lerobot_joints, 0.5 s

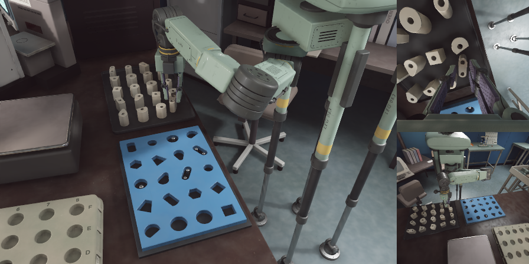R joints -53 106 70 129 65 94 33, 553 -96 62, 0 -1 -100, -92 40 0, 28. Torso joints 606. Base. Camera 753 801 659, -23 -73 -64, -95 31 0
{"j1.pos": -52.6, "j2.pos": 105.9, "j3.pos": 70.3, "j4.pos": 128.9, "j5.pos": 65.2, "j6.pos": 94.3, "j7.pos": 33.2, "grip.pos": 23, "t1.pos": 605.9, "forward.pos": 0.0, "left.pos": 0.0, "turn_left.pos": 0.0}

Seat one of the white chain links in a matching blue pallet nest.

{"j1.pos": -52.4, "j2.pos": 104.8, "j3.pos": 72.6, "j4.pos": 130.0, "j5.pos": 67.4, "j6.pos": 93.0, "j7.pos": 33.1, "grip.pos": 9, "t1.pos": 605.9, "forward.pos": 0.1, "left.pos": -0.1, "turn_left.pos": 0.0}
